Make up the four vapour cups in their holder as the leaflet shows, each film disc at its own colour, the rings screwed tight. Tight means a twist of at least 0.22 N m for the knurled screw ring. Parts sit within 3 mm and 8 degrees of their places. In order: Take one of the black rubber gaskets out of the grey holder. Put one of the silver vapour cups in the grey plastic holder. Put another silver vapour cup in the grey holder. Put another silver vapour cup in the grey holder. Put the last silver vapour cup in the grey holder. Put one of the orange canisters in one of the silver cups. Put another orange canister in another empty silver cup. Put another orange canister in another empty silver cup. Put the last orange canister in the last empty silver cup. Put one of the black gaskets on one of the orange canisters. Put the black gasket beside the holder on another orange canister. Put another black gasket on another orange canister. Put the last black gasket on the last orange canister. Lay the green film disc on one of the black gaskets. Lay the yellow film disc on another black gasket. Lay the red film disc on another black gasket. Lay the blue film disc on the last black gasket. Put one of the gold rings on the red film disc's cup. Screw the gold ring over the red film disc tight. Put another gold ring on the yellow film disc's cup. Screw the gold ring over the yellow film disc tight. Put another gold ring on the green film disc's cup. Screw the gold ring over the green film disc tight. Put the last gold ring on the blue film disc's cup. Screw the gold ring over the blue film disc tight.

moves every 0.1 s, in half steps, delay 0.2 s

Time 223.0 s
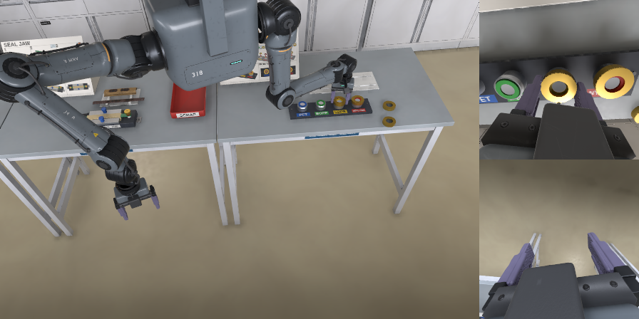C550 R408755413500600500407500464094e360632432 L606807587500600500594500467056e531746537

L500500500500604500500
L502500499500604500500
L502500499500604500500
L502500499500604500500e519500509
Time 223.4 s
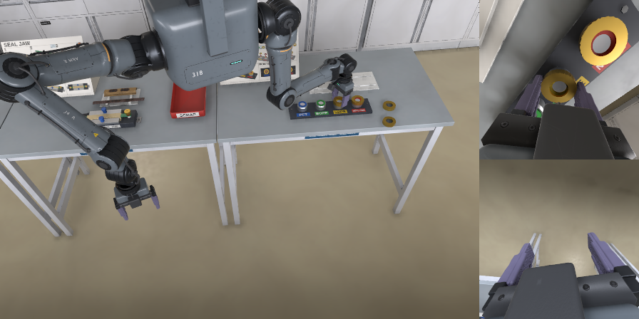C550 R408755413500600500407500464094e360632432 L606807587500600500542500409056e531746536

L500500500500604500500
L500500500500604500500
L502500499500604500500
L502500499500604500500
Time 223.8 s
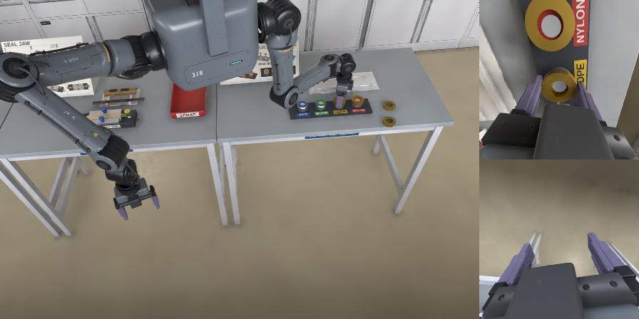C550 R408755413500600500407500464094e360632432 L606807587500600500465500407056e535746538

L502500499500604500500
L500500500500604500500
L500500500500604500500e507498511
L500500500500604500500e501500502
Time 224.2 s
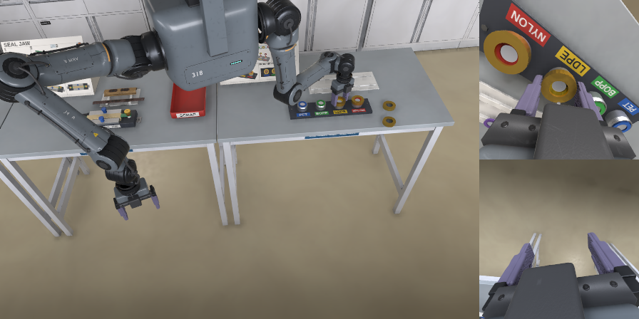C550 R408755413500600500407500464094e360632432 L606807587500600500408500461056e539746541

L500500500500604500500e498500499
L502500499500604500500e500500500
L502500499500606500500e498500501
L500500500500604500500e498500499
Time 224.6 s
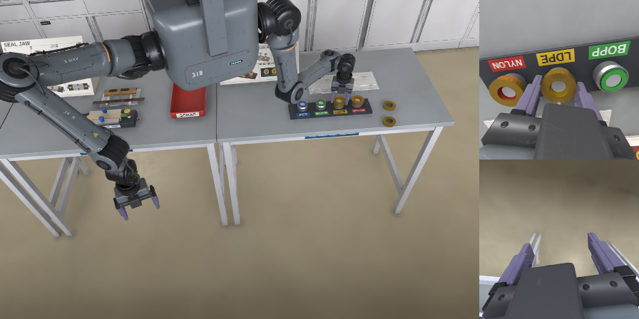C550 R408755413500600500407500464094e360632432 L606807587500600500407500538056e540746542

L500500500499604498500e498500501
L500500500499594498500
L502500499500556500500
L502500499500518500500
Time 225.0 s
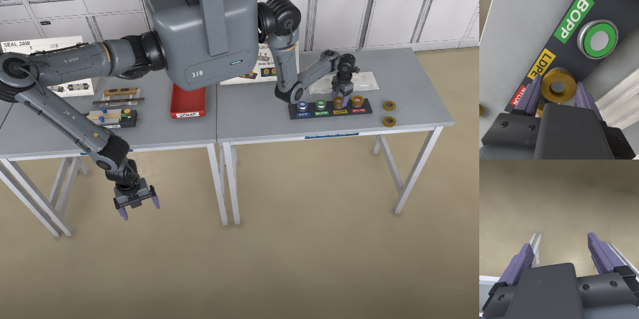C550 R408755413500600500407500464094e360632432 L606807587500600500463500593056e540746542

hold
L502500499500500500500
hold
hold
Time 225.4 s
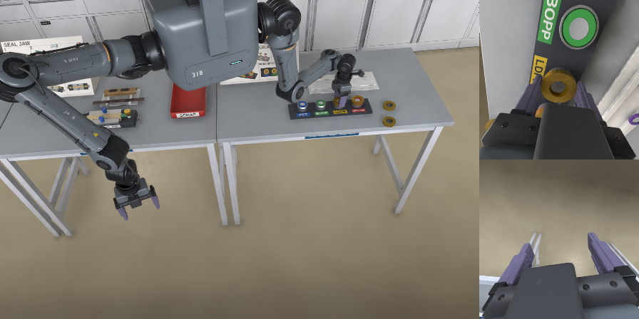C550 R408755413500600500407500464094e360632432 L606807587500600500487500599056e541745544

L500500500500500500514
L500500500500500500511
hold
hold
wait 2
